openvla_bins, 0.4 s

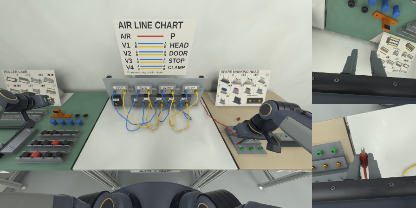R 392 178 496, 0 69 73, -100 -6 5, 14. L -556 1 529, -29 4 96, -92 27 -29, 25. Base. Camera 626, 0 -74 -67

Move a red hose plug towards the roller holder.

113 83 67 147 139 141 0 128 128 128 128 128 128 58 128 128 128
